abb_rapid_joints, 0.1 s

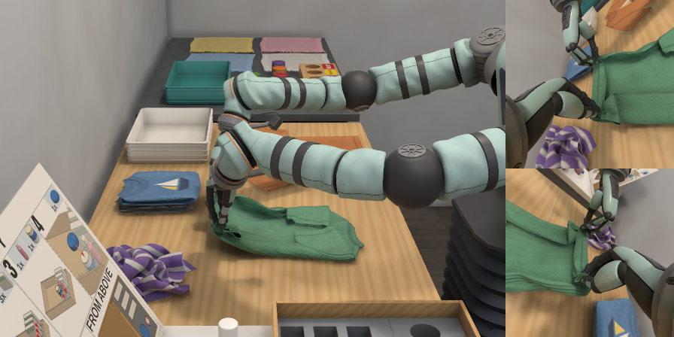R joints 76 27 -38 55 96 -80 -6, 669 -63 75, -1 0 -100, 51 86 0, 0, tips 13 36 102, 19 48 105, 4 48 105. L joints 85 37 -65 58 113 -63 -8, 669 71 75, -1 0 -100, -54 84 0, 0, tips 8 -36 105, 18 -38 104, 3 -46 107. Torso joints 192. Base. Camera 610 1195 662, 0 -92 -40, -100 0 0
T_ROB_R: MoveAbsJ [76.1,27.2,-37.9,55.3,95.8,-79.6,-6.3], vmax, fine, tool0;
T_ROB_R: g_MoveTo 0.0;
T_ROB_R: Set_thumb [13.2,36.4,102.3];
T_ROB_R: Set_index [18.6,47.9,105.3];
T_ROB_R: Set_middle [4.4,48.4,104.9];
T_ROB_L: MoveAbsJ [85.4,36.6,-65.5,57.5,113.0,-62.6,-8.3], vmax, fine, tool0;
T_ROB_L: g_MoveTo 0.0;
T_ROB_L: Set_thumb [7.8,-35.6,104.9];
T_ROB_L: Set_index [17.7,-38.2,104.1];
T_ROB_L: Set_middle [3.3,-45.6,107.2];
Set_torso [191.6];
Set_base [0.0,0.0,0.0];

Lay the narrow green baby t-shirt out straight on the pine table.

T_ROB_R: MoveAbsJ [76.8,24.9,-38.1,49.9,93.6,-76.6,-8.7], vmax, fine, tool0;
T_ROB_R: Set_thumb [17.6,63.2,86.7];
T_ROB_R: Set_index [15.8,25.6,94.0];
T_ROB_R: Set_middle [3.9,37.8,99.0];
T_ROB_L: MoveAbsJ [84.8,33.7,-64.9,51.9,112.5,-61.7,-11.5], vmax, fine, tool0;
T_ROB_L: Set_thumb [17.8,-72.7,83.0];
T_ROB_L: Set_index [14.6,-16.9,91.2];
T_ROB_L: Set_middle [4.4,-29.4,98.2];
Set_base [0.1,0.0,0.0];
